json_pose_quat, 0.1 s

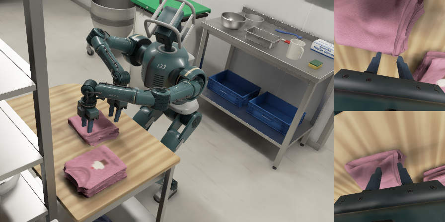R 426 85 885, 18 2 -98, 11 99 4, 42. L 568 74 878, 6 0 -100, 6 100 0, 41. Base. Camera 1242 1114 1892, -62 -53 -58, -72 68 14
{"right": {"position": [0.426, 0.085, 0.885], "rotation": [0.088, 0.055, 0.995, 0.013], "gripper": 0.042}, "left": {"position": [0.568, 0.074, 0.878], "rotation": [0.029, 0.032, 0.999, 0.001], "gripper": 0.041}, "base": [0.000, 0.000, 0.000]}

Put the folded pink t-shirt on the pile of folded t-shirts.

{"right": {"position": [0.424, 0.042, 0.886], "rotation": [0.079, 0.062, 0.994, 0.037], "gripper": 0.044}, "left": {"position": [0.565, 0.031, 0.879], "rotation": [0.053, 0.024, 0.998, 0.026], "gripper": 0.044}}
